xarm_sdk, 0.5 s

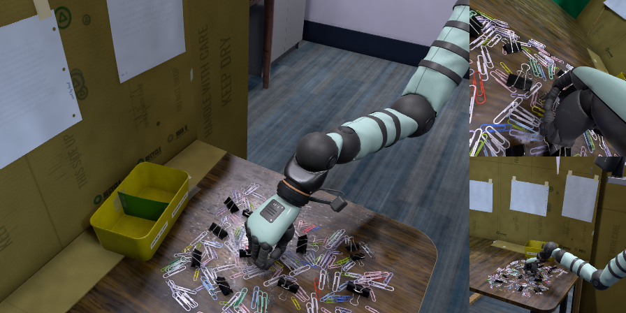R 639 -194 -1, 4 0 -100, 96 -29 4, 0, tips 15 39 108, 21 51 109, 5 43 70, -11 40 62, -27 37 56. Base. Camera 1112 38 676, -65 -44 -62, -55 84 -1
arm.set_servo_cartesian([639.0, -194.1, -1.0, 177.8, -0.5, 73.0])
arm.set_gripper_position(0)
arm.move_thumb(15.4, 39.5, 107.6)
arm.move_index(21.3, 51.5, 109.0)
arm.move_middle(5.0, 43.4, 69.8)
arm.move_ring(-11.4, 40.4, 61.9)
arm.move_little(-27.1, 37.5, 56.2)
base.move(0.0, 0.0, 0.0)

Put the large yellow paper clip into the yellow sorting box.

arm.set_servo_cartesian([637.8, -194.0, 13.8, 177.6, -0.2, 73.0])
arm.set_gripper_position(5)
arm.move_thumb(16.3, 42.6, 106.7)
arm.move_index(21.3, 47.9, 107.2)
arm.move_middle(5.0, 43.4, 65.0)
arm.move_ring(-11.5, 41.4, 58.5)
arm.move_little(-27.1, 38.5, 52.7)
